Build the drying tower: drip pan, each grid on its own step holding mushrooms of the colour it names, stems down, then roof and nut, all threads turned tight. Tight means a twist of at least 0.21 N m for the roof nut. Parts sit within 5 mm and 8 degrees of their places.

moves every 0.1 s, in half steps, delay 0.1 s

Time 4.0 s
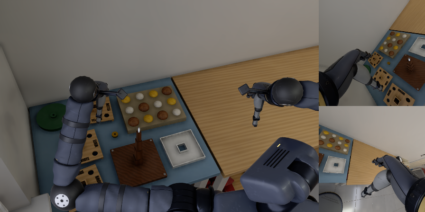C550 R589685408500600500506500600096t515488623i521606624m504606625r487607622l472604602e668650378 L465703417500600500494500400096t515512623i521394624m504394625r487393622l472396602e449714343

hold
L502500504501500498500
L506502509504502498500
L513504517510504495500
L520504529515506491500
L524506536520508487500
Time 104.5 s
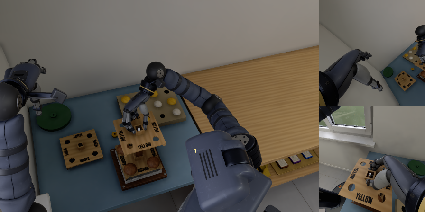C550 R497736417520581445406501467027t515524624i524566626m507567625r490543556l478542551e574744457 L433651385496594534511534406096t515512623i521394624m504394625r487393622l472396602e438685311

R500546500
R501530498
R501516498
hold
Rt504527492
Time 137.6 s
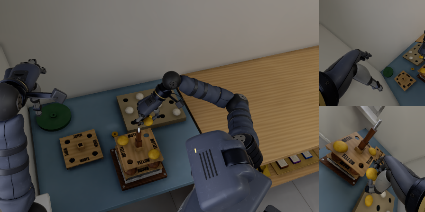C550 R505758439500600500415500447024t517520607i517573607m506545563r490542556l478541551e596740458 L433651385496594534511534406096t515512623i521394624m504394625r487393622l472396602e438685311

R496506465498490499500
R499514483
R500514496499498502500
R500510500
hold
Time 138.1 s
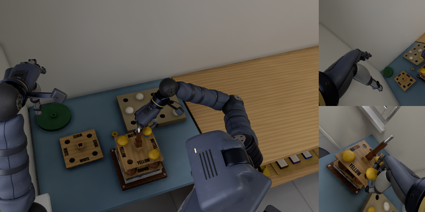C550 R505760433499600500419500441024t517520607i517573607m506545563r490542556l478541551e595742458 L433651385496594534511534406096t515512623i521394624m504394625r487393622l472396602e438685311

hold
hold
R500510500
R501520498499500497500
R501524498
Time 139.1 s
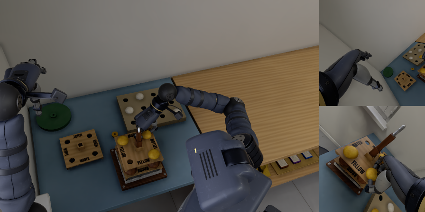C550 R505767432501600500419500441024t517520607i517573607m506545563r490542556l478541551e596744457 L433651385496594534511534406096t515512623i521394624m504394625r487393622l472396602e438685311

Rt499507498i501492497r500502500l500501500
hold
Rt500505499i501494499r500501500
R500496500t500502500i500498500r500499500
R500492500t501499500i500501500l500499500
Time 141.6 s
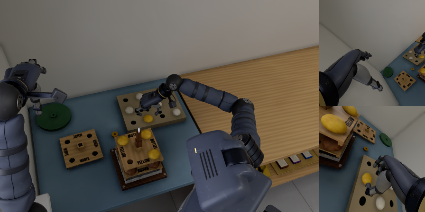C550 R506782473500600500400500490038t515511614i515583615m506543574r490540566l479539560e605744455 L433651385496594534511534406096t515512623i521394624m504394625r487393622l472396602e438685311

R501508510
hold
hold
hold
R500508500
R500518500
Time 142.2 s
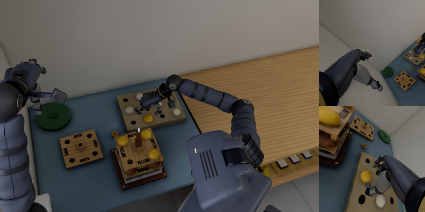C550 R506783474500600500400500492038t515511614i515583615m506543574r490540566l479539560e605744455 L433651385496594534511534406096t515512623i521394624m504394625r487393622l472396602e438685311

R501530498
R500536500
R500530500
R500522500
R499514497
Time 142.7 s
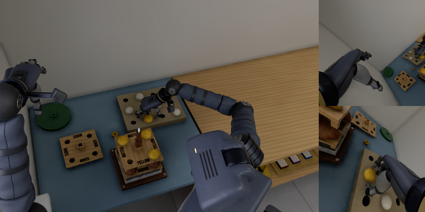C550 R507791474500600500400500492038t515510614i515583615m506543574r490540566l479539560e605747454 L433651385496594534511534406096t515512623i521394624m504394625r487393622l472396602e438685311

R499510497t500503496i500496494
R500514500t502512493i502488493
R498518499500500500500t502512494
R498512499t502510496i501491498
Rt500500499i500498499
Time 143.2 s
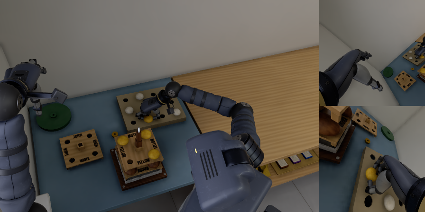C550 R506793474500600500400500492024t516519607i517573608m506543574r490540566l479539560e605747453 L433651385496594534511534406096t515512623i521394624m504394625r487393622l472396602e438685311

Rt500503499i500495499m500500498r500501499l500500499
Rt500507499i501493498m500500497r500500497l500500497
Ri501492498m500500497l501500497
Rt501508498i501492498m500500497r500500497
Rt501508498m500500497r500500497l501501497
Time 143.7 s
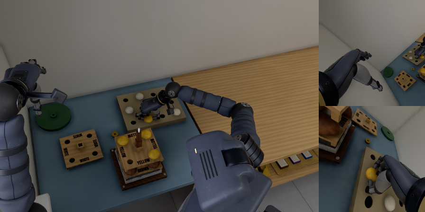C550 R506793474500600500400500492023t516520606i517572607m506543571r490540563l479539557e605748453 L433651385496594534511534406096t515512623i521394624m504394625r487393622l472396602e438685311

Rm500500497r500500497
Rm500500497r500500497l500500498
Rm500500497r500500497l500500498
hold
R502496501m500500497r500501498l500501498
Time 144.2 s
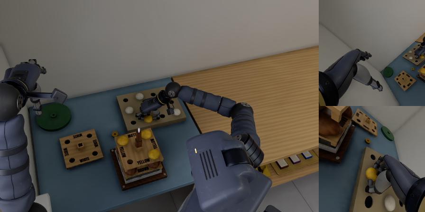C550 R506793474500600500400500492022t516521606i517572607m506543566r491540558l479540553e605748453 L433651385496594534511534406096t515512623i521394624m504394625r487393622l472396602e438685311

R502488501
R500472500
R498458499m500501499r499501499l500501499
R496448495
R492444490500502500500
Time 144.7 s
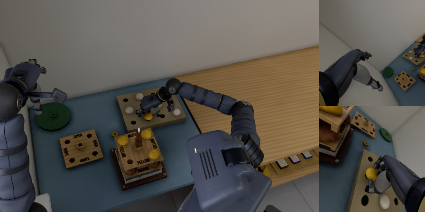C550 R506785474500600500400500492022t516521606i517572607m506544563r490541557l478541551e605745454 L433651385496594534511534406096t515512623i521394624m504394625r487393622l472396602e438685311

R480444476500504500500i501492497m500501499r500502499
R469448459500506500500
R455452444500506500500
R446452431500508500500
R442454426500508500500
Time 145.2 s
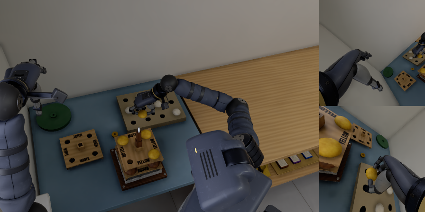C550 R496771461500600500400500498023t517521606i517572607m506545562r490543556l478541551e596745457 L433651385496594533511534406096t515512623i521394624m504394625r487393622l472396602e438685311

R442454426500508500500
R441454428500510500500
R441454428500510500500
R440454425500508500500
R442454426500508500500
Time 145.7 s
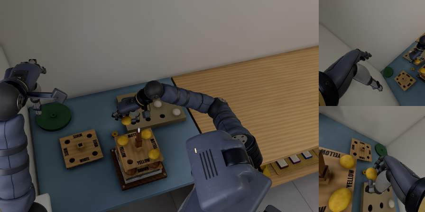C550 R480758441500600500400500507023t517521606i517572607m506545562r490543556l478541551e574746456 L433651385496594533511534406096t515512623i521394624m504394625r487393622l472396602e438685311

R442454426500510500500
R442454426500510500500
R447458427500510500500e414474479
R456462430500508500500
R484476436500508500500
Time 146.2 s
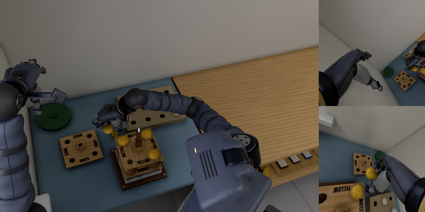C550 R465747422500600500401500516023t517521606i517572607m506545562r490543556l478541551e549740451 L433651385496594533511534406096t515512623i521394624m504394625r487393622l472396602e438685311

R512494439499510502500
R545512446501510503500
R572526453500508500500
R581534456500508500500e534516509
R580536458500508500500e538500519
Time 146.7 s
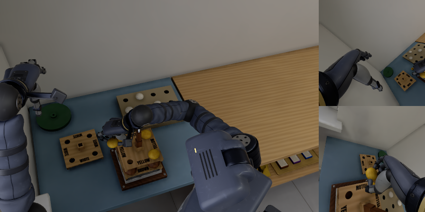C550 R478750407499600501403499524023t517521606i517572607m506545562r490543556l478541551e551744450 L433651385496594534511534406096t515512623i521394624m504394625r487393622l472396602e438685311

R567536464499506497500e532488520
R551534475499506497500e527488517
R530528486
R514524492
R504516498
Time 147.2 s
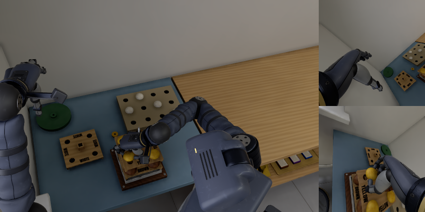C550 R490759401500600501404499529023t517521606i517572607m506545562r490543556l478541551e557743453 L433651385496594534511534406096t515512623i521394624m504394625r487393622l472396602e438685311

R502510501
hold
hold
hold
R500510500t499506499
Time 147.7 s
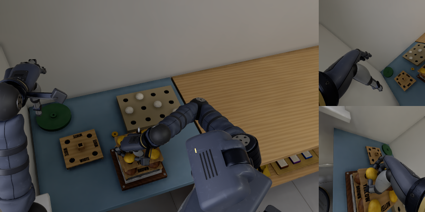C550 R490760401500600500404500529023t517521606i517572607m506545562r490543556l478541551e558744453 L433651385496594534511534406096t515512623i521394624m504394625r487393622l472396602e438685311

R501520498498500499500
R501524498
R500522500
R500518500
R501514498
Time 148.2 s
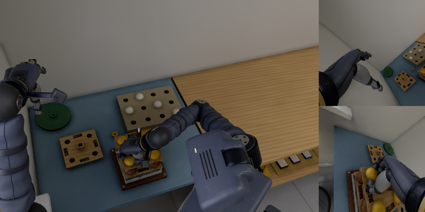C550 R490766401500600500404500529023t515521607i517572607m506545562r490543556l478541551e561747453 L433651385496594534511534406096t515512623i521394624m504394625r487393622l472396602e438685311

hold
hold
hold
hold
Li501500500r500508501l500501501
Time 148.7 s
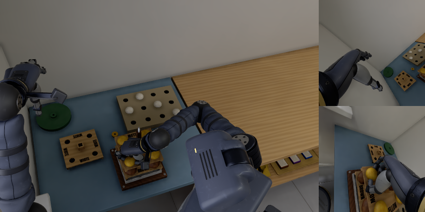C550 R490767400500600500404500529023t515521607i517572607m506545562r490543556l478541551e561747453 L433651385496594534511534406096t515512623i521394624m504394625r487393622l472396602e438685311

Li502500500m501500500r500538496l502520507
Li502500500m502500500r502562471l505552498
Lm502500500r502552450l507561471
Lr503524452l505539452
Ll502512465
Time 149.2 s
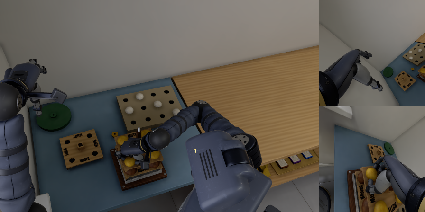C550 R490767400500600500404500529023t515521607i517572607m506545562r490543556l478541551e561747453 L433651385496594534511534406096t515512623i523394624m506394625r490460575l479462577e438685311

Ll500499484
hold
R502498501t501503499i501496499 L501506503t500492501i500511501m500508500l500499497
R501494503t500500499i500499500 L501516506499500497500t500488501i500515501m500512500
R501490503t500498500i500501500 L499532513499498494500t500487501i501513500m500512500
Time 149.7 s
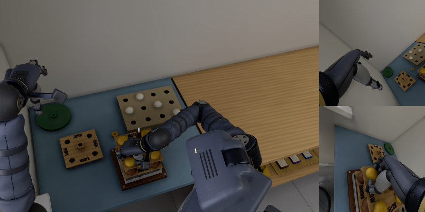C550 R490766401500600500404500529024t516520607i517572608m506545562r490543556l478541551e561747453 L433653386497594533511534406087t515505624i523405626m506401625r490460566l478461560e437686311

R500488500t498497500i499502500 L498554522498498492500t500488500i501511500m500512500
R500488500t499496500i500503499 L497576531497498489500t500487500i500512500m500512500
R500486500t499493504i499508504m500499503r500499502l500499501 L497588536497496486500t500488500i500512500m500512500
R500476500t500492507i499509507m500499506r500497503l501497503 L497594538496496483500t500490500i500505500m500511500
R500462500t500495506r500499505l500498505 L497596538496496483500t500497500i500503500m500505500
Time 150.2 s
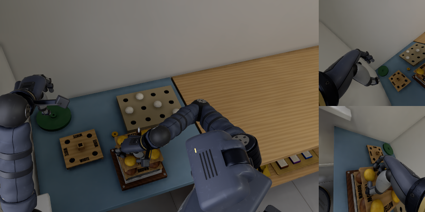C550 R490762401500600500404500529036t515512611i515581612m506544565r490542558l478540552e559745453 L433673394506595531517529406050t515486624i524422625m506420625r490460566l478461560e434701312

R495454504m500500506r500499504 L497598538497498486500t500497500m500503500
R485452509i500500501m500500506l500500502e480464509 L497596538497498486500t500499500i500502500
R469460523r500500502l501500502e489450514 L497596538496496483500t500491499i499505499m500505499r500499498l501500498
R451472540m500500503r500500502e496456514 L499596539496496483500t500498500i500502500m500502500r500500499l501500500
R436484554r500500502l501500502e496474507 L499598539497496486500t500501500i500499500m500499500
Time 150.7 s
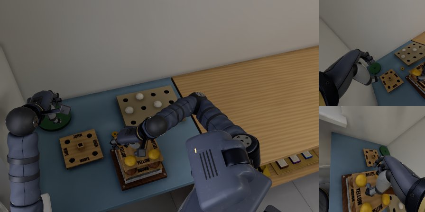C550 R484751406500600500404501529038t515510614i515584615m506544574r490541563l479539557e555735456 L433700405520594528524523406039t515480624i523426625m506426625r490460565l479460559e434718314

R426492562r500500502l500500502 L497598538497496486500m500498500r500500501
R430494567r500500502 L495598535497496486500
R448498569r500500502l500500501 L496598533497496486500
R481498568 L499598532498496485500
R518498573501502503500e549510516 L502598532498496485500e514546504
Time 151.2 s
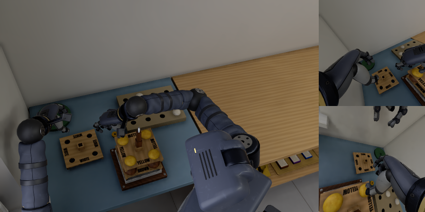C550 R469749424501600499404501528038t515510614i515583615m506544574r490541566l479539559e556732457 L432727414532591526530516406044t515483624i524424625m506424625r490460566l479461560e437734315

R548500575 L500598533497496486500
R567502574 L500598533497496486500
R574502574 L499598532497496486500
R574502574 L497600531497496486500
R572502573 L497600531495496485500
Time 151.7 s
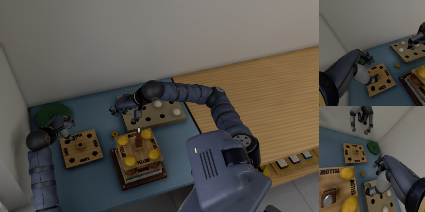C550 R486750445500600500404500529038t515510614i515583615m506544574r490541566l479539559e580733461 L433755423543587524535508407044t515483624i524424625m506424625r490460566l479461560e443745319

R572502573 L497600531495496485500
R574502574 L498592529498496487500
R576500575 L499582528498496487500
R574500574 L499564521498498492500
R572502573 L500542512499498494500
